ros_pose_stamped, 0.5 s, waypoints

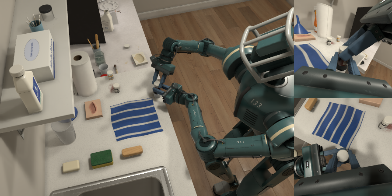R 425 -332 98, 43 31 -85, 60 -80 0, 32. L 427 -332 70, 63 -76 -14, -77 -64 -1, 28. Camera 633 723 1196, -9 -66 -74, -97 21 -7
right_pose: {position: {x: 0.4247, y: -0.3323, z: 0.0976}, orientation: {x: -0.913, y: -0.302, z: -0.261, w: 0.085}}
right_gripper: {position: 0.0324}
left_pose: {position: {x: 0.4266, y: -0.3319, z: 0.0702}, orientation: {x: 0.681, y: -0.324, z: 0.595, w: 0.278}}
left_gripper: {position: 0.0281}

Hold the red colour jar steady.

right_pose: {position: {x: 0.4247, y: -0.3323, z: 0.0976}, orientation: {x: -0.913, y: -0.302, z: -0.262, w: 0.086}}
right_gripper: {position: 0.0564}
left_pose: {position: {x: 0.4262, y: -0.3321, z: 0.0700}, orientation: {x: 0.681, y: -0.324, z: 0.595, w: 0.279}}
left_gripper: {position: 0.0005}
